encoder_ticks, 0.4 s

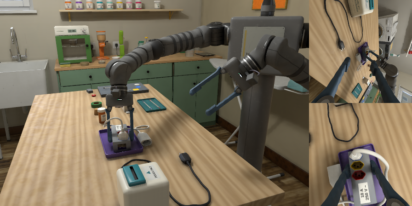R joints 78 42 -83 52 -106 73 -55, 743 -380 36, 34 22 -91, 65 -76 5, 61. L joints 63 9 -43 77 -138 86 38, 677 -96 203, 29 -71 -65, 15 -63 76, 68. Camera 1416 135 465, -83 -45 -33, -48 88 -1
2931,2522,1105,2636,842,2875,1428,61,2765,2148,1560,2920,474,3027,2485,68

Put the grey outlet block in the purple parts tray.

2930,2514,1099,2628,836,2874,1429,51,2765,2148,1560,2919,475,3027,2484,68
